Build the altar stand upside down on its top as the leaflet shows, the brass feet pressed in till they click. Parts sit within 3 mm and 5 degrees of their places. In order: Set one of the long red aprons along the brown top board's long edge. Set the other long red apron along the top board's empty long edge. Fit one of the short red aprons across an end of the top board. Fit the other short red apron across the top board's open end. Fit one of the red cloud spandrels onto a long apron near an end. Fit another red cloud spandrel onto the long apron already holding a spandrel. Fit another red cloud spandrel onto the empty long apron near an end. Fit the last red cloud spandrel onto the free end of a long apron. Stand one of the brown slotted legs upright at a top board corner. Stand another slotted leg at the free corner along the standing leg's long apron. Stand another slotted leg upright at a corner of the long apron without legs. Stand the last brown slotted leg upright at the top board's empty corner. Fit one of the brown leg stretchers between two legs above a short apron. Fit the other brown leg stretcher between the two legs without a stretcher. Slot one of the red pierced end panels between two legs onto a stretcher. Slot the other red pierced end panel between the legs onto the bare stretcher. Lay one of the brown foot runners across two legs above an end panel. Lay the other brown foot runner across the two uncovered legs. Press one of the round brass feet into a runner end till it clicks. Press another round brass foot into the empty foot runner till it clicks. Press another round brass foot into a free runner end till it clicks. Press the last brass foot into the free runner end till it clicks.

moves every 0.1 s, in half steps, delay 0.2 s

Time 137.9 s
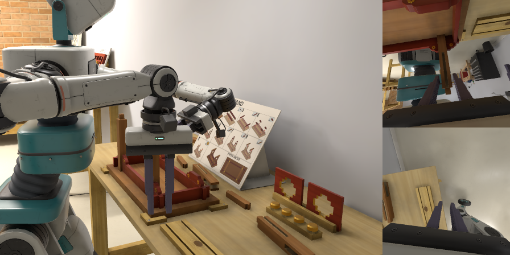C513 R486590433500600500401500484025e424528390 L476578518422547459546500411043e472542594

L536498544509484495500
L529516559513476492505
L524526567516470490500
L522530568516468490500
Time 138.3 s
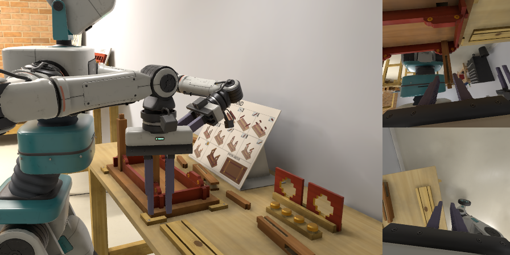C513 R486590433500600500401500484025e424528390 L484578527428552454556503417043e471540602

L522532568513468492500
L522534566511468494500e465492580
L520534566511468494500
L520532568511468494500
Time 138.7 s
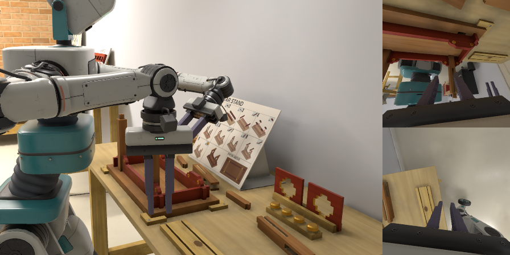C513 R486590433500600500401500484025e424528390 L489585542445562444575507434048e464538622

L520534568511466494500
L520534568509466495500
L520534568507466495500
L520536566507466495500
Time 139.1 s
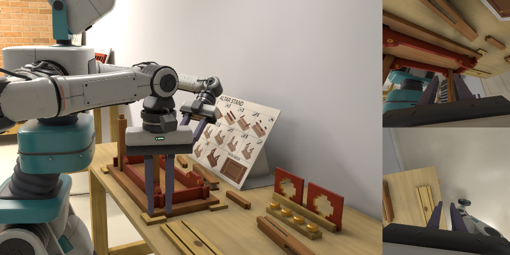C513 R486590433500600500401500484025e424528390 L493592557463568437590508456048e453538637

L520534566505466495500
L520534568505466495500
L517534570503466496500
L520532568503466496500
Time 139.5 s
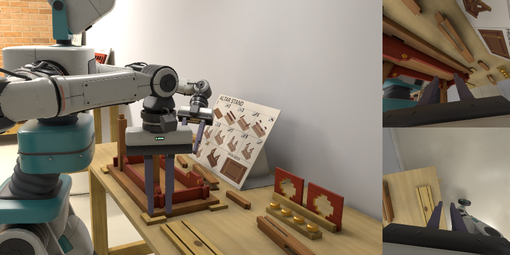C513 R486590433500600500401500484025e424528390 L498600572484572433598505482048e441540648

L520532568501466496500
L520534568499464496500e447500528
L517534570499464496500
L518530568499466496500
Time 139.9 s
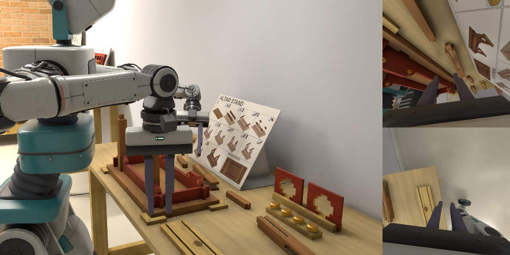C513 R486590433500600500401500484025e424528390 L502608587504573431600503509048e429541655

L516526553499472496500
L510518538498480498500
L505510519498490498500
hold
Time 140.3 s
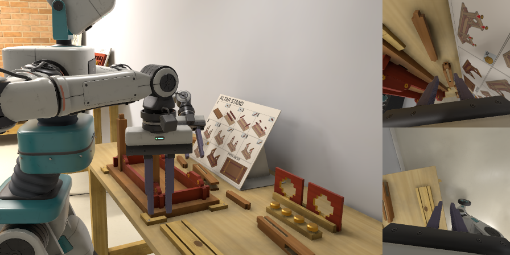C513 R486590433500600500401500484025e424528390 L505613599521571433596500529048e421542658

L500500500500500500500
hold
L500502498
L504510488
L505522479
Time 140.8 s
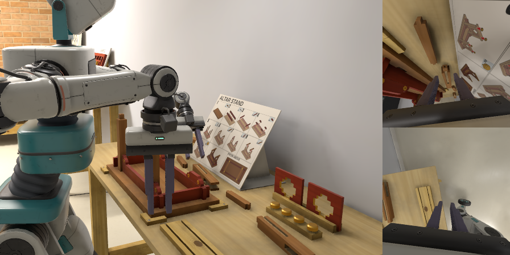C513 R486590433500600500401500484025e424528390 L505613600522571433595500531048e420542658

L508528473500502500500
L509530469
L509532469
L508530473
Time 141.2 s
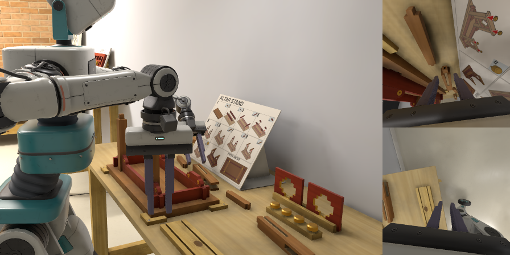C513 R486590433500600500401500484025e424528390 L507619594521571432595500530048e424545656

L506518485
hold
hold
L500498500500500500460
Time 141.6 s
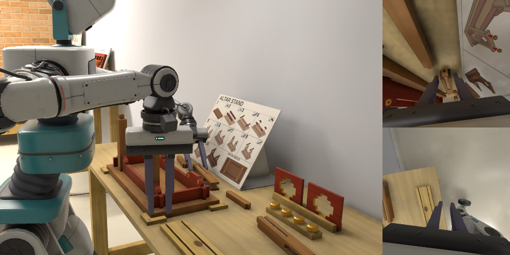C513 R486590433500600500401500484025e424528390 L508623591521571433595500530048e427547655

L500500500500500500460
L500500500500500500460
hold
L500500500500500500460
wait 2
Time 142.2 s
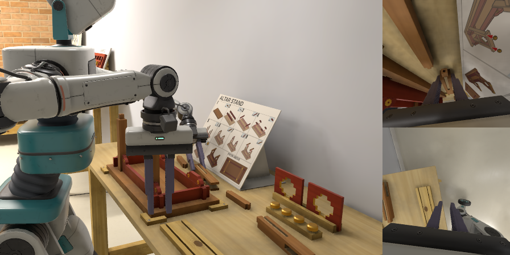C513 R486590433500600500401500484025e424528390 L508623591521571433595500530030e427547655

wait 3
L500474500
L500450500502500498500
L502438500510504489500
L502438498518510478500
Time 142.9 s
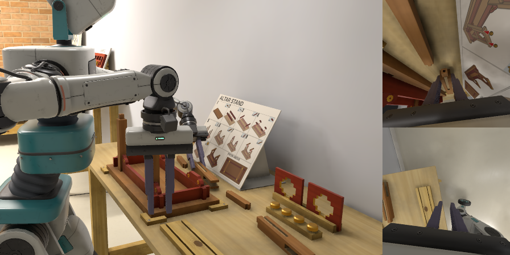C513 R486590433500600500401500484025e424528390 L508618591522571433595499530030e426545656

L503438494522512475500e484462512
L502440490522514475500e489464508
L502442486522514475500e493468505
L501444484524514477500
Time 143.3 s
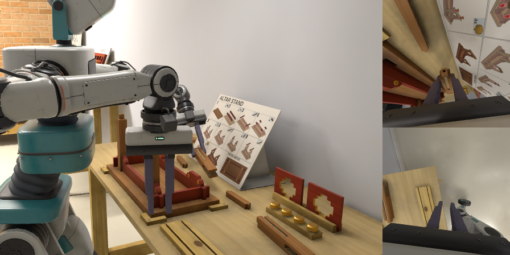C513 R486590433500600500401500484025e424528390 L509605590529577443596478520030e422537658

L499444478525514480500
L500444474525514480500
L500448472525514480500
L501450470527514480500
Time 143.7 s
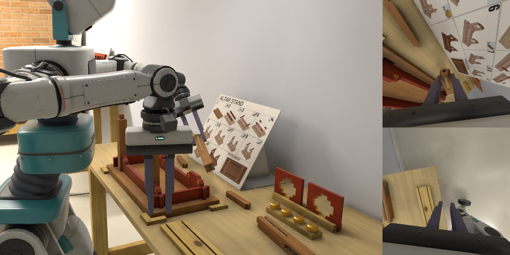C513 R486590433500600500401500484025e424528390 L509592585537581456592460504030e423530659

L499452465527516482500
L498452463529516482500
L498454463529516484500
L498456461528514486500
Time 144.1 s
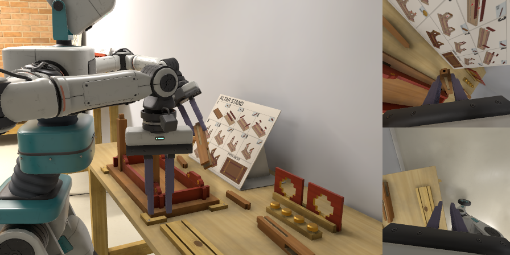C513 R486590433500600500401500484025e424528390 L509581578545584469584448483030e429524656

L496460459530514487500e553454460
L497460457530516487500
L497462455530516489500
L497464453532516489500
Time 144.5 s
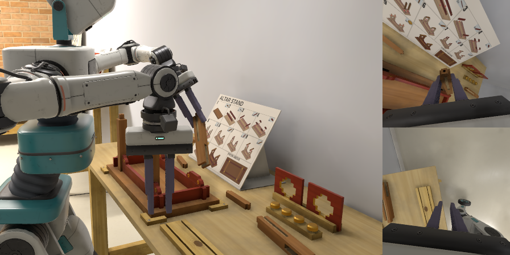C513 R486590433500600500401500484025e424528390 L508572569552584484575446461030e440515647

L497464453532516491500
L495466453531514493500
L496468451533514493500
L496470449533514493500
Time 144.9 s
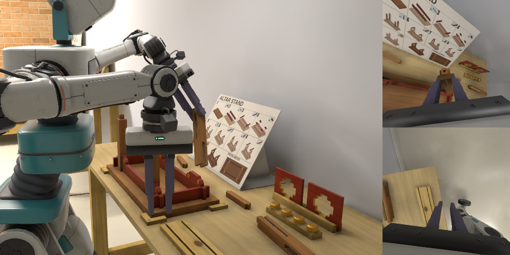C513 R486590433500600500401500484025e424528390 L507564558556583498566454440030e452504633

L496474449533514495500
L496476449533514495500
L494478446533514497500e516458401
L495482444535514499500
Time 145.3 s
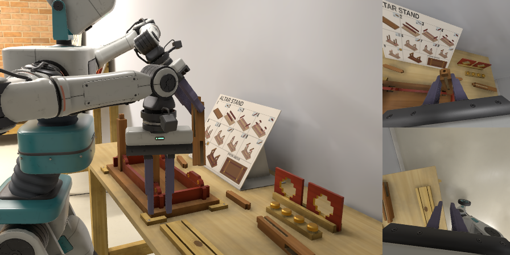C513 R486590433500600500401500484025e424528390 L506558547560579514557470423030e459495612

L495490444535514499500
L494498448533512499500
L496508463526510500500
L497514479518508501500
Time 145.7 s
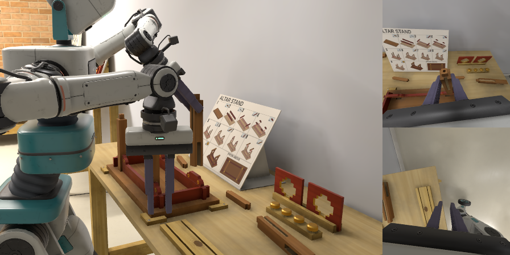C513 R486590433500600500401500484025e424528390 L505556535562573528549492413030e461489589

L499512492508504501500
hold
L500500500500500500500
hold
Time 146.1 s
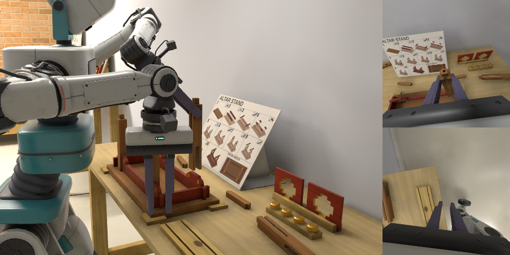C513 R486590433500600500401500484025e424528390 L505558532563571532546500411030e462490583

L500502500
L502512502
L503522505
L502518502502500500500
L500510500
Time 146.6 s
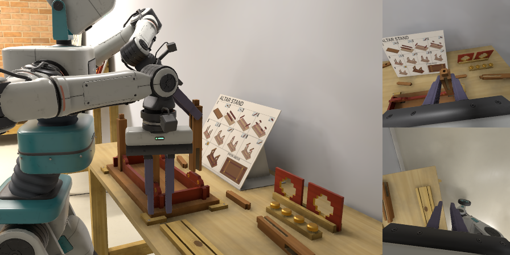C513 R486590433500600500401500484025e424528390 L505561533563571532546500411030e462491583

L500506500
L500506500
L502504500
L502504502
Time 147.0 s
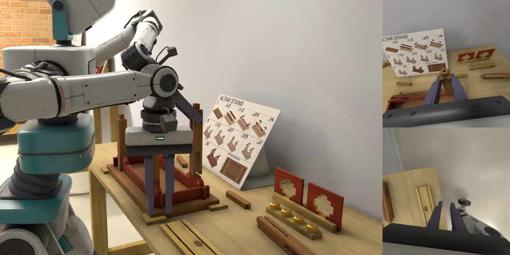C513 R486590433500600500401500484025e424528390 L505562533563571533546500411030e463492582

hold
L497504504
L496504499
L496504497
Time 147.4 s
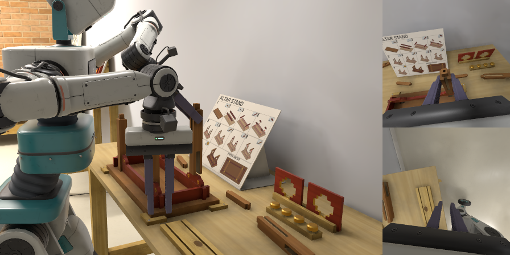C513 R486590433500600500401500484025e424528390 L505562533563571532546500411030e463492583

L501504496
L505506497
L502508500
L500510502
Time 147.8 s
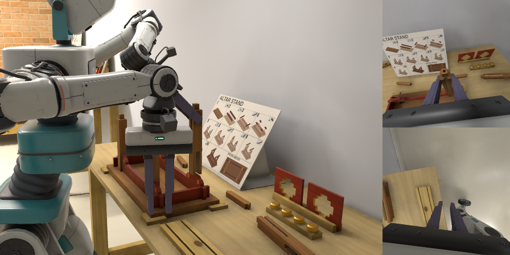C513 R486590433500600500401500484025e424528390 L505562533563570533546501411030e463492582

hold
hold
L502502500
L502496500
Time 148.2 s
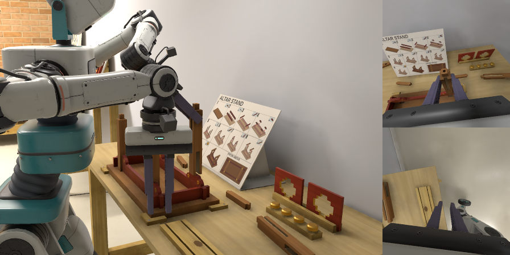C513 R485590433500600500401500484025e424528390 L505562533563570533546500411030e463492582

L500488502
L498482500
L500488500
L502494500
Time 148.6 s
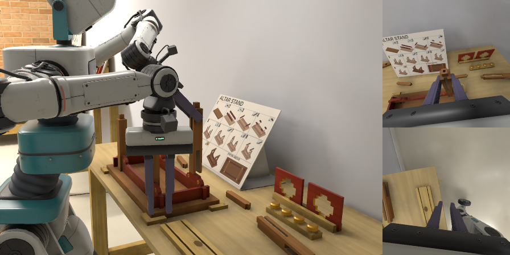C513 R486590433500600500401500484025e424528390 L505560533563571533546500411030e462491583

L500498500
hold
hold
L500506498
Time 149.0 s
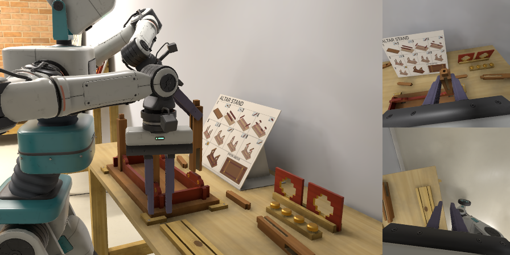C513 R486590433500600500401500484025e424528390 L505560533563571533546500411030e462490583

L500512498
L500512498
L500508498
L500506500
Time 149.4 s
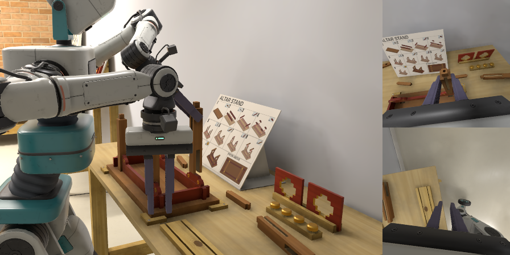C513 R486590433500600500401500484025e424528390 L505561533563571533546500411030e463491582

L498504500
hold
L496500497
L496500497
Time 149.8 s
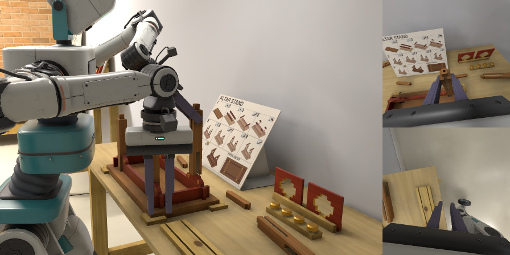C513 R486590433500600500401500484025e424528390 L505562532563571533546500411030e463492582

hold
hold
L502500502
L506500503
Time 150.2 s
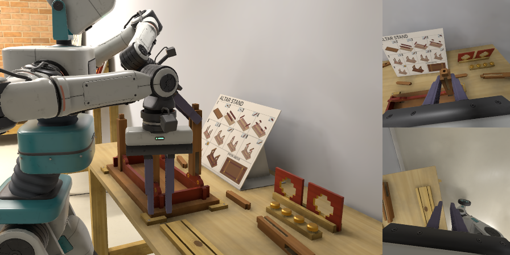C513 R486590433500600500401500484025e424528390 L505562532563570533546500411030e463492582

L506502503
L506500503
hold
L500500500
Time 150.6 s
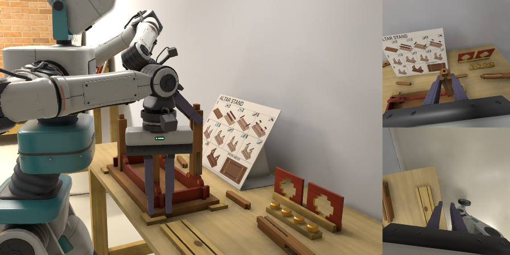C513 R486590433500600500401500484025e424528390 L506562533563571533546500411030e463492582

L496500497
L496502497
L496504499
L498504500
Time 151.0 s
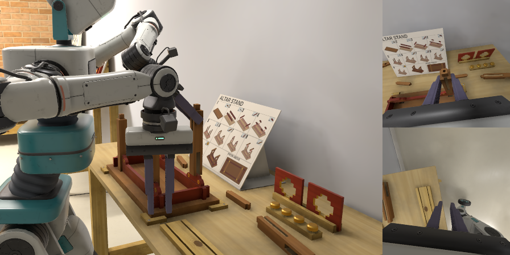C513 R486590433500600500401500484025e424528390 L505563532563571533546500411030e463492582

hold
hold
L500500500
L500502500
L500518500
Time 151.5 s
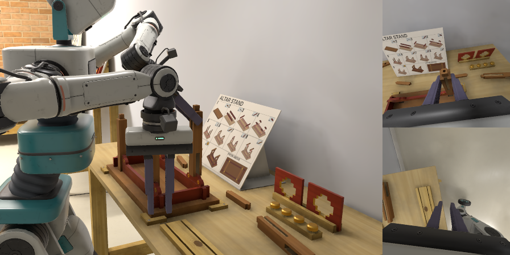C513 R486590433500600500401500484025e424528390 L505563532563571533546500411030e463492582

L500534500
L500538500
L500538500
L500540500
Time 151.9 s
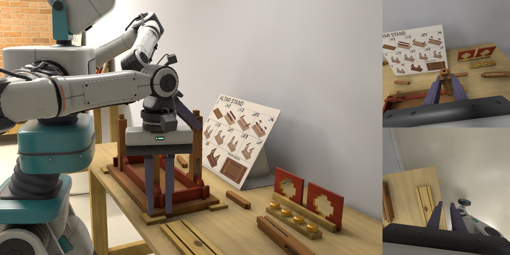C513 R486590433500600500401500484025e424528390 L505569532563571533546500411030e464495581

L500538500
L500528500
L500514502
L500506502
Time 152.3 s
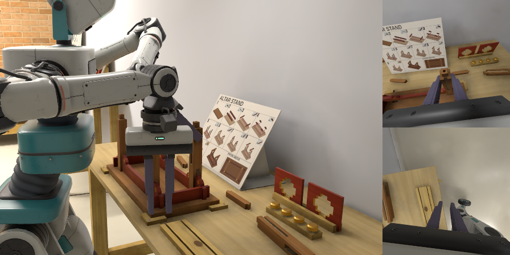C513 R486590433500600500401500484025e424528390 L505577532563571533546500411030e466499579

hold
hold
L498500502
L498500500
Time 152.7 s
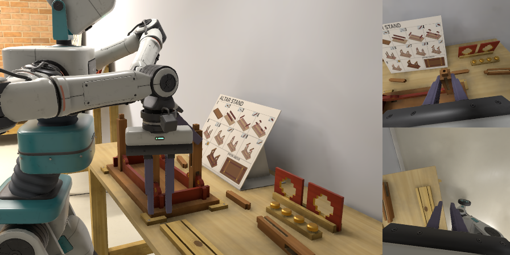C513 R486590433500600500401500484025e424528390 L505578533563571533546500411030e466499579

L498500498
L501500496
L503500496
L502502500
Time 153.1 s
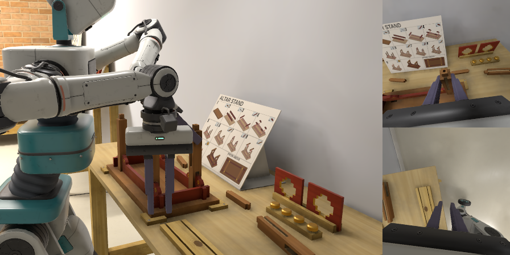C513 R486590433500600500401500484025e424528390 L505578532563571533546500411030e466499578

L500504502
hold
hold
hold
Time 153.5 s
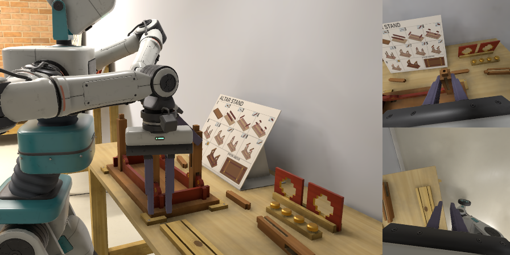C513 R486590433500600500401500484025e424528390 L505579532563571533546500411030e466500579

L500504500
L500510500
L500510500
L500506500
L500504500
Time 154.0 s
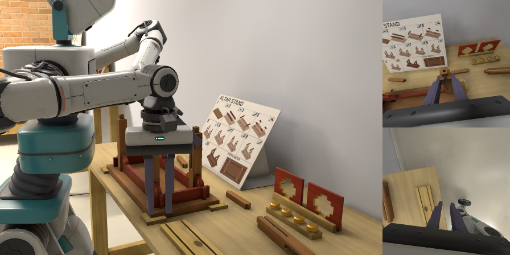C513 R486590433500600500401500484025e424528390 L505580532563571533546500411030e467500578

hold
L500502500
hold
L500502500500500500513
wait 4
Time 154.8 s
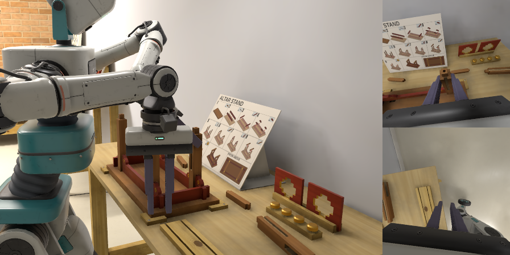C513 R486590433500600500401500484025e424528390 L505581532563571533546500411035e467501578

hold
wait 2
L485482492
L468464485
L460454484498498502500
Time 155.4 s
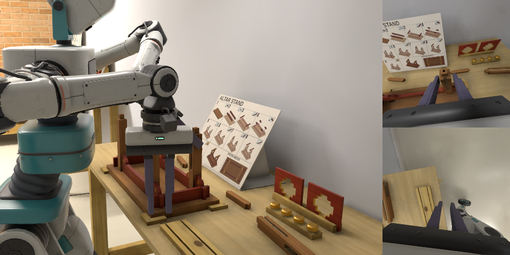C513 R486590433500600500401500484025e424528390 L504579532563571533546500411043e466500578

L457452491493496505500
L452454523486492510500
L444462558479486515500
L444478584479484519500
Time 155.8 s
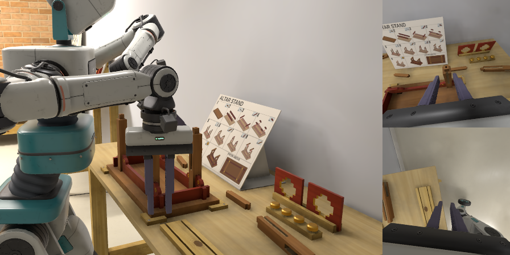C513 R486590432500600500401500484025e424528390 L494569531559575530548497413043e464494582

L449494595478484521500
L454506598478482521500
L456510600480482521500
L458514601482482522500
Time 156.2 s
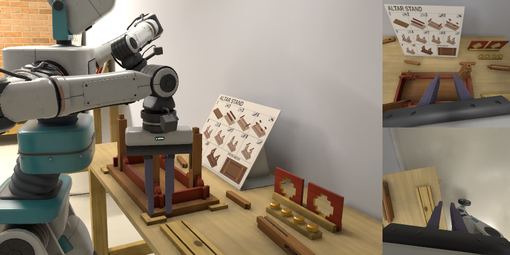C513 R486590433500600500401500484025e424528390 L483566551545587522559490420043e460495610

L460518601482480524500
L460518601482480524500
L460520601484480524500e408548611
L462522601484482524500e396546595
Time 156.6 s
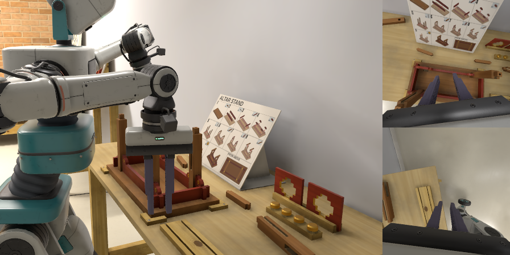C513 R486590433500600501401500484025e424528390 L474569573527595514571489431043e446504638

L462522599486482524500e394552583
L462524599488480524500
L464524600488480522500
L468524600491486517500
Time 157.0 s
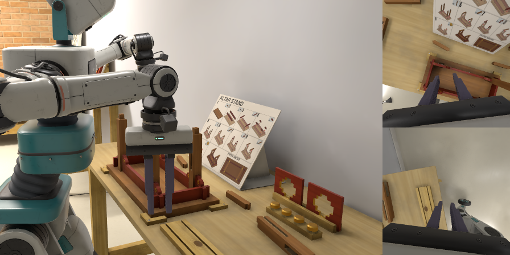C513 R486590433500600500401500484025e424528390 L465574595509600504581495442043e423516657

L470526601496492510500
L472528603
L474530601
L474532601
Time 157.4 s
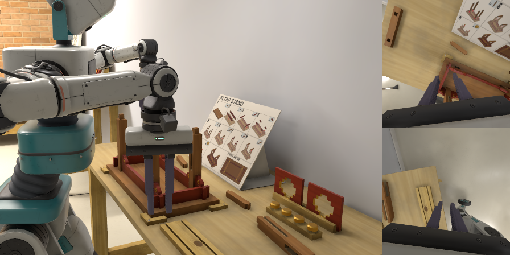C513 R486590433500600500401500484025e424528390 L459580617500600499586499448043e400526663

L475534595
L482534576
L488530551
L496518526
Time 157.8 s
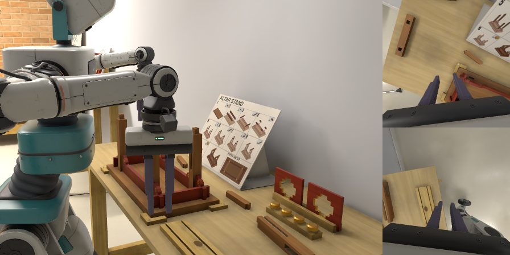C513 R486590433500600500401500484025e424528390 L453587637500600499586499448043e383531662

hold
L500500500
hold
B500500501
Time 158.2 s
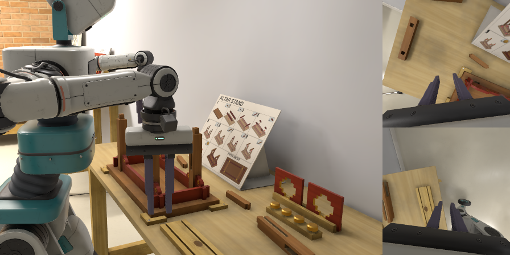C513 R486590433500600500401500484025e424528390 L453590640500600500586500448043e381532662

B500500507
B499500519
B498500532
L498500502 B497500544
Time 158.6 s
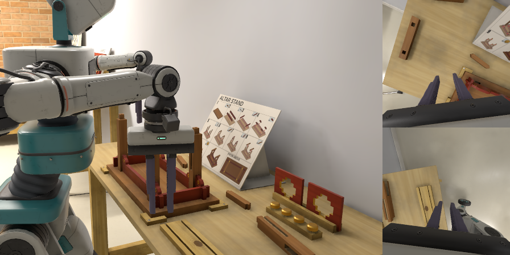C513 R488590435500600500402500481025e427528390 L449589642500600501587500451043e377532662

R502500502 B497500554
B496500562
B496500568
L497500501499498502500 B496500572
